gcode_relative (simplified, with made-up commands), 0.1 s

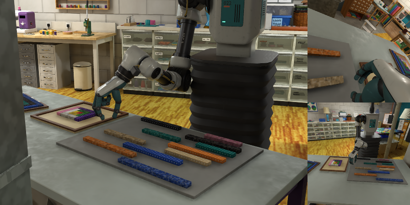R 456 -332 901, 1 1 -100, 59 -81 0, 26, tips 15 26 125, 24 68 126, 6 67 125, -10 40 66, -22 39 59. Base. Camera 1583 350 1316, -88 -39 -27, -41 91 0

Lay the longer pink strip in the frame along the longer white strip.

G91 G1 X3.3 Y7.7 Z-0.5 A-0.3 B-0.1 C1.5 S26.6
